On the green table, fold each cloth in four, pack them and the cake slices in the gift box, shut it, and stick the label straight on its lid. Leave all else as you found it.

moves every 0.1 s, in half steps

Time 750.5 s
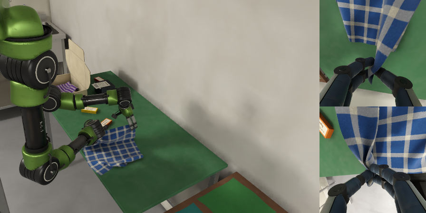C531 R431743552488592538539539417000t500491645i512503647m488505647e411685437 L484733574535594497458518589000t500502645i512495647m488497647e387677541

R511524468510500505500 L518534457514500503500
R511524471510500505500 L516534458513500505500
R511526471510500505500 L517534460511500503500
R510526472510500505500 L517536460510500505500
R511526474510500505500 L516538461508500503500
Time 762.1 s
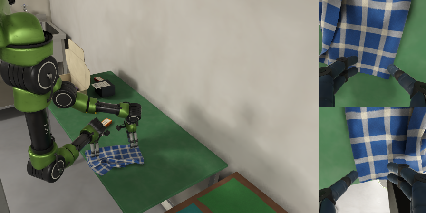C531 R434756547495599511538512408055t500464646i512535647m488535647e414689445 L483756567507599489464513592055t500537646i512465647m488465646e405671543

R500530497483498494500 L495528488519502509500
R499524499483498494500 L496522493515502508500
R499518499487500495500 L495516494513500505500
L496508498508500503500
R499504499496500498500
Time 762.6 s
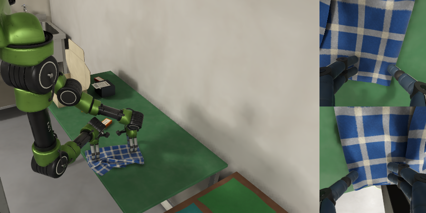C531 R435761547499600500539501408055t500464646i512535647m488535647e416689450 L483761566501600500464501593055t500537646i512465647m488465646e412666540

hold
hold
hold
R497500500 L499500499
R497502500 L499502499
R497504500 L499506499
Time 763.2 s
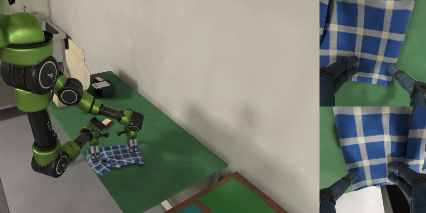C531 R434762547499600500539500408055t500464646i512535647m488535647e416689450 L483762566501600501464500593055t500537646i512465647m488465646e413665540

R499506499 L497508500
R499506499 L497508500
R499506499 L497508500
R499506499
R500508500 L494504500
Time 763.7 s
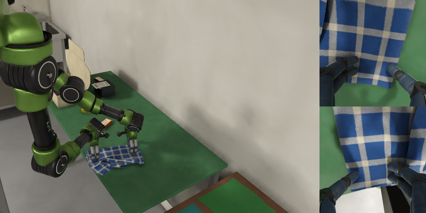C531 R434762547500600500539500408055t500464646i512535647m488535646e416689450 L483763566501600500464500593055t500537646i512465646m488465646e415663541

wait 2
R499506499 Li500499501m500499501
hold
Li500498501
hold
Rt500504499i500496500m500496500 Lt500496500i500504500m500504500
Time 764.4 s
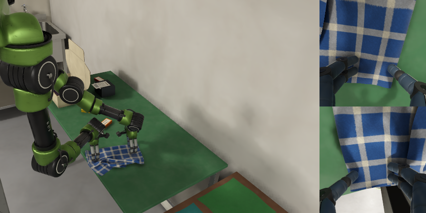C531 R434763547500600499539499408055t500464646i512536646m488536646e416689451 L483763566501600500464501593055t500537646i512465647m488465647e415664541

Rt500505500i500495500m500495500 Lt500495500i500505500m500505500
Rt500505500 Lt500495500
Rt500505500i500495500m500495500 Lt500495500i500505500m500505500
R497504500t500505500i500495500 Lt500495500i500505500m500505500
Rt500505500m500496500 Lt500495500m500505500
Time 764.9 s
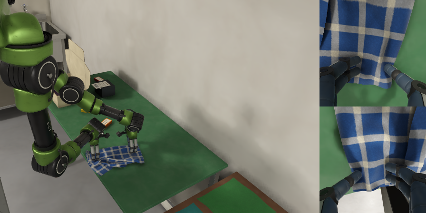C531 R435763547500600499539500408043t500471645i512530646m488531646e416689451 L483763566501600500464500593042t500530646i512470646m488470646e415664541

Rt500505500i500496500m500496500 L493506501t500495500i500505500m500505500
R499506499t500505500i500496500m500496500 Lt500495500m500505500
Rt500505500i500496500m500496500 Lt500495500i500504500m500505500
Rt500505500i500496500 L493504501t500495500i500504500m500505500
Rt500505500i500496500m500496500 Lt500495500i500504500m500505500
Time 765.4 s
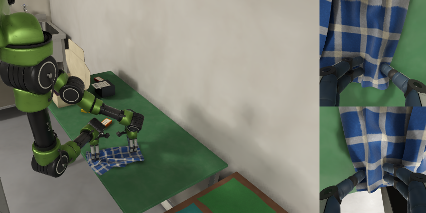C531 R435763547500600500539500408031t500478645i512526646m488527646e416689451 L483763566501600500464500593030t500523646i512475646m488477646e415663541

Rt500505500i500496500 Lt500495500i500504500m500504500
Rt500504500i500496500m500496500 L494506500t500495500i500504501m500504501
Rt500504501i500496501m500497501 Lt500495500i500504501m500504501
Rt500504501i500496501m500497501 Lt500495500i500504500m500504500
Rt500505500i500496500m500497500 Lt500495500i500504500m500505500
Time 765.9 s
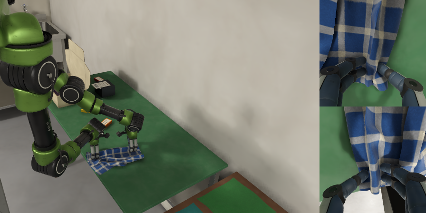C531 R435762547500600500539500408022t500484646i512522647m488523646e416689451 L483763566501600500464500593019t500517646i512480646m488481647e415663541

Rt500506500i500495500m500496500 Lt500495500i500505500m500505500
Rt500506500i500495500m500496500 L493504501t500495500m500505500
Rt500505500m500496500 Lt500495500i500504500m500505500
Rt500505500i500496500m500496500 Lt500495500i500504500m500505500
Rt500505500i500496500m500496500 L493506498t500495500m500505500
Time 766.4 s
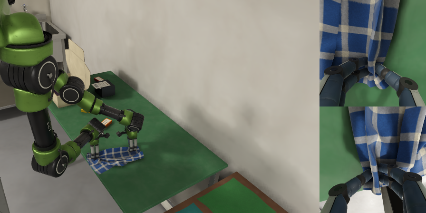C531 R435763547500600500539500408007t500492645i512516646m488517646e416689451 L483763566501600500464500593005t500509646i512486646m488488647e415663541

R497504497t500505500i500496500 Lt500495500i500504501m500505500
Rt500505500i500496500m500496501 Lt500495500i500504501m500505500
R497506497i500496500 Lt500499499i500505500m500506499
Rt500501499i500495500m500495500 Li500506499m500507499
Ri500495500m500499500 L493506501i500504499m500507499
Ri500494500 Lt500492497i500505498m500505498
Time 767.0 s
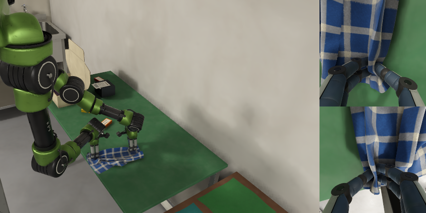C531 R435762547500600500539500408003t500494646i512513647m488514647e416689450 L483762565501600501464500593003t500510646i512489647m488491647e415663541

Rt500503499i500498500m500498500 Lt500480491i500512495m500512494
R497506500t500514494i500491496m500491497 L493506501t500472483i500520490m500520489
Rt500524487i500483492m500483493 Lt500471482i500522489m500522488
Rt500529480i500477488m500477489
hold
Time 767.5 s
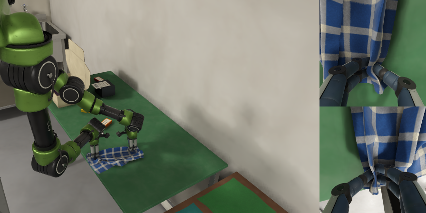C531 R435763547500600500539500408000t500495646i512511646m488513646e416689451 L483763566501600501464500593000t500506644i512490646m488492646e415663541

Rt500528481
Ri500478489 L494506500
R497506497
hold
R497508497
hold
L494504500
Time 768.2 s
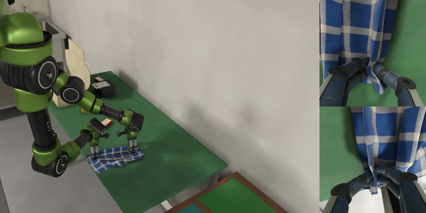C531 R435763547500600500539500408000t500495645i512511646m488512646e416689451 L483763566501600501464500593000t500506644i512490646m488492646e415663541

hold
R497506497
hold
L494506500
hold
R497508497
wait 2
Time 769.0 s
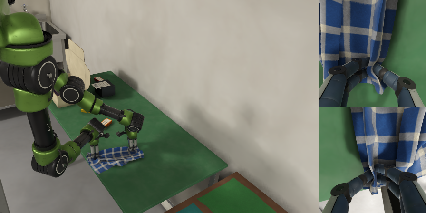C531 R435763547500600500539500408000t500495645i512511646m488512646e416689451 L483763566501600501464500593000t500506644i512490646m488492646e415663541

hold
R497502497504502502500 L494500500496500498500
R499494496510502502500 L493492498490500495500
R503478494517504504500 L493476498485500492500
R505462493522506504500 L496460498481500488500
R506450492524504505500 L497448497481496485500i500520490
